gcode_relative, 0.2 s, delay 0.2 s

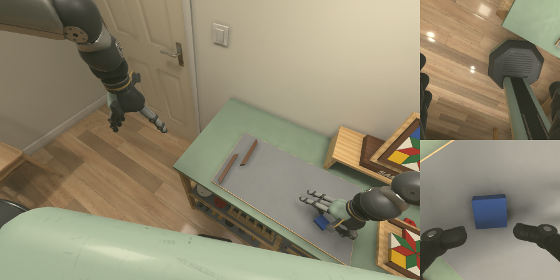R 316 -389 55, 0 1 -100, 73 69 1, 45, tips 0 -32 129, 23 102 129, 0 30 131, -23 102 129. L 426 287 321, 0 0 -100, 0 -100 0, 126, tips 0 76 145, 23 -74 147, 0 -74 147, -23 -74 147. Base. Camera 125 12 731, 57 10 -82, 17 -99 0

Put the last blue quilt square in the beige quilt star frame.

T1 G91 G1 X-0.3 Y1.9 Z-12.6 A-0.2 B0.0 C-0.3 S44.8
